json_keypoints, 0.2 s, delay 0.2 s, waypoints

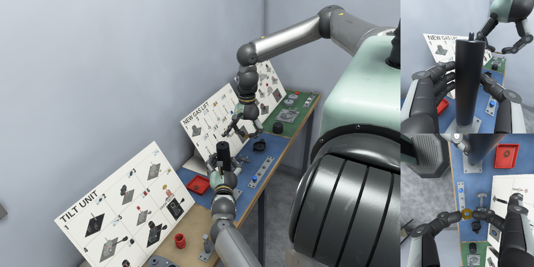R 480 -306 229, 0 7 -100, 100 6 1, 17, tips 0 -19 129, 23 87 141, 0 16 130, -23 87 141. L 506 -175 196, 51 -86 0, -86 -51 0, 42, tips 0 31 144, 23 -28 146, 0 -29 146, -23 -28 146. Base. Camera 71 464 828, 53 -65 -54, -81 -57 -12
{"right": {"points": [479.8, -314.8, 349.0, 461.9, -307.3, 229.2, 498.5, -305.2, 229.5], "thumb": [0.0, -18.6, 128.8], "index": [23.0, 86.6, 141.4], "middle": [0.0, 15.7, 130.2], "ring": [-23.0, 86.9, 141.2]}, "left": {"points": [444.8, -71.8, 195.9, 479.5, -190.8, 196.1, 533.2, -158.8, 196.3], "thumb": [0.0, 31.5, 144.4], "index": [23.0, -28.4, 145.9], "middle": [0.0, -28.7, 146.4], "ring": [-23.0, -28.4, 145.8]}, "base": [0.0, 0.0, 0.000]}

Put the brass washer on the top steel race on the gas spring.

{"right": {"points": [491.7, -275.2, 381.0, 480.7, -267.3, 261.3, 502.5, -266.2, 261.3], "thumb": [0.0, -15.5, 127.4], "index": [23.0, 91.6, 137.5], "middle": [0.0, 11.5, 128.1], "ring": [-23.0, 86.8, 141.2]}, "left": {"points": [444.8, -71.6, 195.0, 485.9, -186.8, 195.2, 526.7, -162.4, 195.4], "thumb": [0.0, -9.2, 126.6], "index": [23.0, -3.4, 137.8], "middle": [0.0, -4.4, 138.5], "ring": [-23.0, -3.1, 137.1]}, "base": [0.0, -0.4, 0.001]}
